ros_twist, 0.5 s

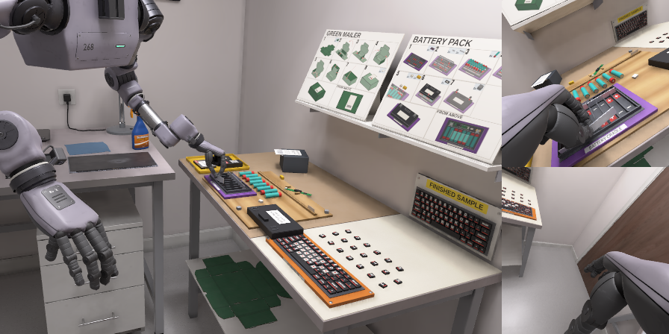R 419 -479 216, 0 0 -100, 100 0 0, 96, tips 15 -12 123, 26 105 124, 5 106 125, -16 106 122, -40 102 103. L 218 422 52, 21 -8 -97, -72 -69 -10, 0, tips 15 -41 123, 21 -52 125, 5 -51 125, -12 -43 56, -28 -40 50. Base. Camera 879 -929 593, -35 88 -32, 92 38 6

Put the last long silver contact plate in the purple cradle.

right_twist: {linear: {x: 0.000, y: 0.000, z: 0.000}, angular: {x: 0.00, y: 0.00, z: 0.00}}
right_gripper: {position: 0.096}
right_thumb: {thumb_x: 0.000, thumb_y: 0.000, thumb_z: 0.000}
right_index: {index_x: 0.000, index_y: 0.000, index_z: 0.000}
right_middle: {middle_x: 0.000, middle_y: 0.000, middle_z: 0.000}
right_ring: {ring_x: 0.000, ring_y: 0.000, ring_z: 0.000}
right_little: {little_x: 0.000, little_y: 0.000, little_z: 0.000}
left_twist: {linear: {x: -0.006, y: 0.001, z: -0.011}, angular: {x: 0.08, y: 0.07, z: -0.03}}
left_gripper: {position: 0.000}
left_thumb: {thumb_x: 0.000, thumb_y: 0.000, thumb_z: 0.000}
left_index: {index_x: 0.000, index_y: 0.000, index_z: 0.000}
left_middle: {middle_x: 0.000, middle_y: 0.000, middle_z: 0.000}
left_ring: {ring_x: 0.000, ring_y: 0.000, ring_z: 0.000}
left_little: {little_x: 0.000, little_y: 0.000, little_z: 0.000}
cmd_vel: {linear: {x: 0.000, y: 0.000}, angular: {z: 0.000}}
